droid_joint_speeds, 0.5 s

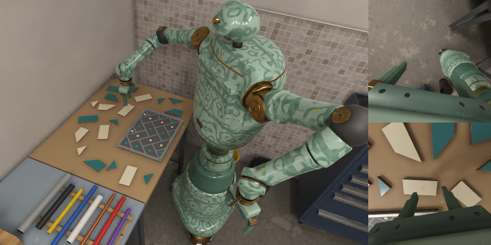R joints 45 70 -68 94 94 -78 80, 386 -440 860, 0 0 -100, -55 -84 0, 59. L joints 2 126 -46 138 93 -37 45, 212 441 997, 0 0 -100, -1 -100 0, 110. Torso joints 406. Base. Camera 599 713 1808, -33 -64 -69, -92 39 8

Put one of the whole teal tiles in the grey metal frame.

[-0.04, 0.01, 0.13, -0.76, 0.31, 0.10, -0.93, 0.46, 0.00, 0.00, 0.00, 0.00, 0.00, 0.00, 0.00, 0.00, 0.000, 0.000, 0.000, 0.000]
